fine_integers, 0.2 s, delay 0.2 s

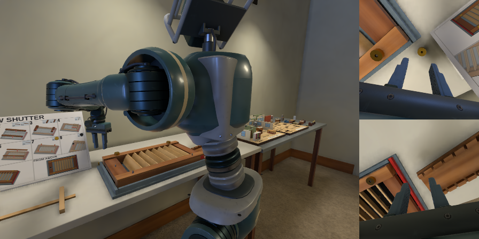R 330 -368 162, 0 0 -100, -50 -87 0, 37. L 571 85 100, 0 0 -100, 93 38 0, 41. Base. Camera -225 480 388, 59 -78 -19, -80 -60 0
33039,-36844,16184,30313,-8149,48,3694,57081,8486,9975,-17542,-26039,-17,4071,0,0,0

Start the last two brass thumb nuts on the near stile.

32985,-36893,16242,30317,-8110,24,3694,57773,8807,7083,-16228,-26871,20,4071,-5,-15,-1
